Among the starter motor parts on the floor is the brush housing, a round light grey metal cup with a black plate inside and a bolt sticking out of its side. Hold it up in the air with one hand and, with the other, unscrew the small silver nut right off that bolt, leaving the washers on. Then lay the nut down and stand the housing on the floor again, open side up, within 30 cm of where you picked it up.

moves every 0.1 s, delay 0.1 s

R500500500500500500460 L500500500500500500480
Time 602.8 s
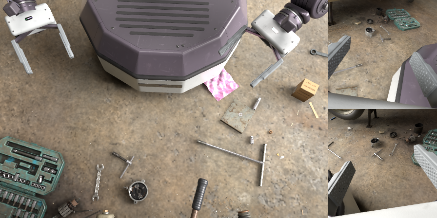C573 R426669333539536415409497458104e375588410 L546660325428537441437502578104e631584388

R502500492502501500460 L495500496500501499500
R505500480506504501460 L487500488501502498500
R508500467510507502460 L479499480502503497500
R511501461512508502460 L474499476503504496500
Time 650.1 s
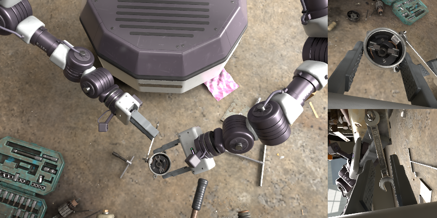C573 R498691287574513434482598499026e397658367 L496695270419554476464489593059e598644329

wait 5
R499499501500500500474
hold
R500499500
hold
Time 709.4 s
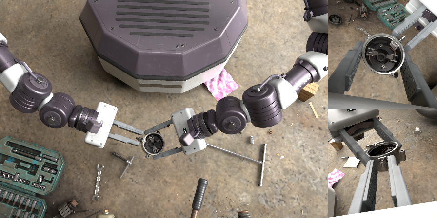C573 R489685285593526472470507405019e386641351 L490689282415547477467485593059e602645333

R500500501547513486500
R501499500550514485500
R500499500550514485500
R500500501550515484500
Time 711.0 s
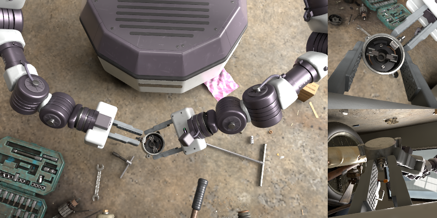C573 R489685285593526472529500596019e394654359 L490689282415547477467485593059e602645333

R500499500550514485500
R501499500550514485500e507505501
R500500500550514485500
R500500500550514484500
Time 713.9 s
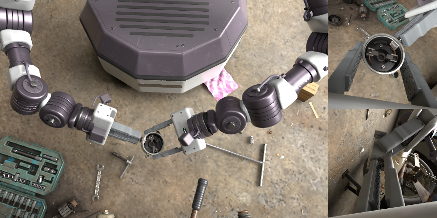C573 R489686285592526471538422550009e399658362 L490689282414547477467485593059e602645333

R500498501449485516500
R500499501449486515500
R500498500448485515500
R500498501449485516500
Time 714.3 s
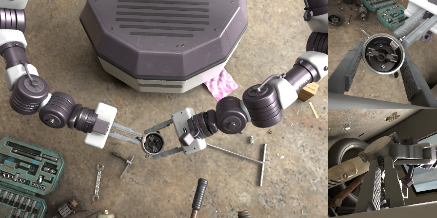C573 R489686285592526472533485593009e395654360 L490689282414546477467485593059e602645334

R500498501449486516500
R500498502450486515500
R500499502449485515500
R500498501449485516500
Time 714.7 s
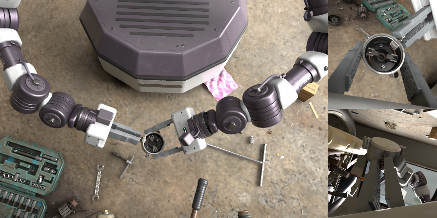C573 R488686285592526471509557581009e392651358 L490689283414546478467484593059e602645334

R500499501450485516500
R500498501449485516500
R500499502449485515500
R500499502449485515500
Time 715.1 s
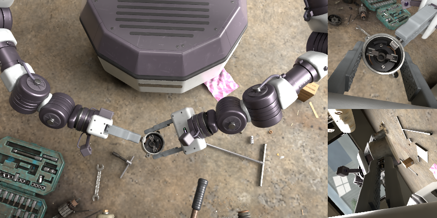C573 R488685285592526472480595522009e389648356 L490689283414546477467485593059e602645334

R500499502449485516500
R500499502449486516500
R500499502449486516500
R500499501449485516500
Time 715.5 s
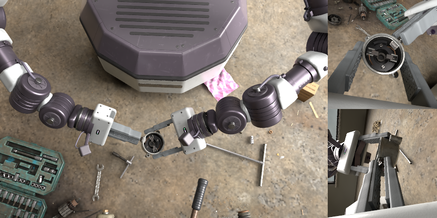C573 R488685285592526472463578450009e387644354 L490690283414547478467485593059e602645334

R500499501450485516500
R500500501450485515500
R500500502460488512500
R499500501479494507500
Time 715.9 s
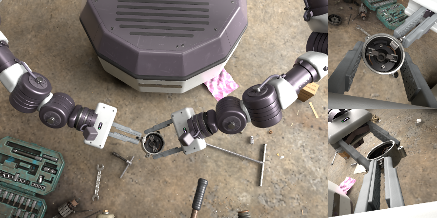C573 R489685285592526472467515407009e386641351 L490690282415547477467485593059e602645334

hold
hold
R500499501500500500510
hold
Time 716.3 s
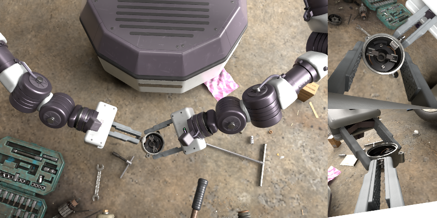C573 R488685285592526472472496404009e385640351 L490690283415547477467485593059e602645333

hold
hold
R500500500501500500500
R500500500507502498500
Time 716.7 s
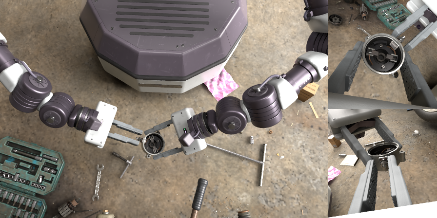C573 R488685285592526472472496404019e385640351 L490689282415547477466485593059e602645333

R501499500516505495500
R501499500530509491500
R500499500543512487500
R500500500549514485500
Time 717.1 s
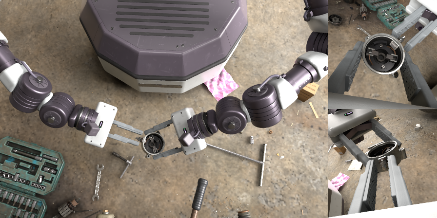C573 R489685285592526472466520408019e386641352 L490689282415547477467485593059e602645334

R500499500550514484500
R500499501550514484500
R500499500551514484500
R500500500551514485500
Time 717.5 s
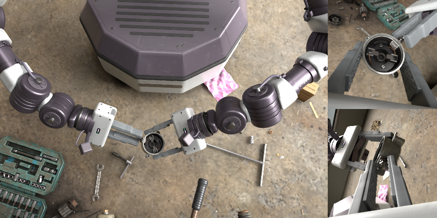C573 R489685285593526472463580453019e388645354 L490689282415547477467485593059e602645334

R500499500550514485500
R501499500550514485500
R501499501551514484500
R500499500551515484500
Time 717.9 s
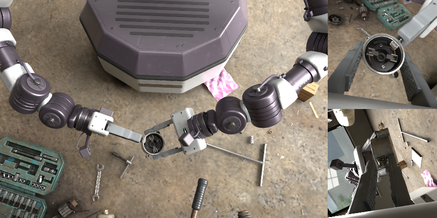C573 R489685285592526472481595525019e390648356 L490689282415547477467485593059e602645334

R500499500550515485500
R500499500550514485500
R500500501550514484500
R500500500551514484500e506506503
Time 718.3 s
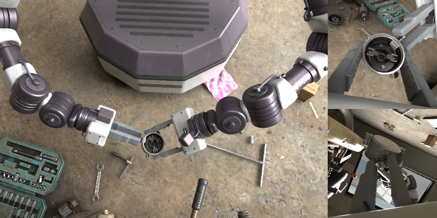C573 R488685285592526472510555583019e392651359 L490689282415547477467485593059e602645334

R500500500551514484500
R500499500551514485500
R501499501550514485500
R500499500550514485500
